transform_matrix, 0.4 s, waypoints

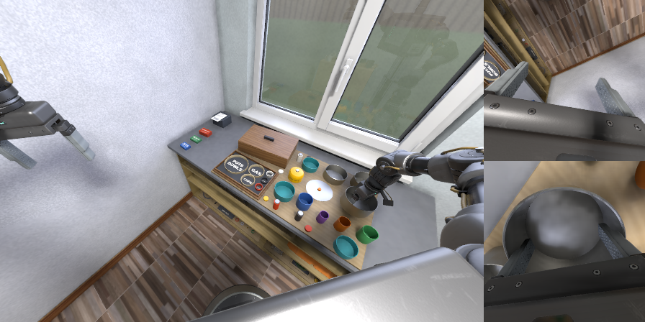R 403 -667 66, 0 0 -100, -15 99 0, 104. L 470 329 521, 0 0 -100, 0 100 0, 110. Base. Camera 130 -19 779, 68 -15 -72, -22 -98 0
right matrix: -0.989 -0.149 -0.001 0.403 -0.149 0.989 0.000 -0.667 0.001 0.001 -1.000 0.066; gripper: 0.104
left matrix: -1.000 0.000 -0.002 0.470 0.000 1.000 0.001 0.329 0.002 0.001 -1.000 0.521; gripper: 0.110
base: 0.000 0.000 0.000

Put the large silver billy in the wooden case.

right matrix: -0.922 -0.386 0.002 0.419 -0.386 0.922 0.000 -0.609 -0.002 0.000 -1.000 0.135; gripper: 0.110
left matrix: -1.000 0.000 -0.001 0.470 0.000 1.000 -0.001 0.331 0.001 -0.001 -1.000 0.521
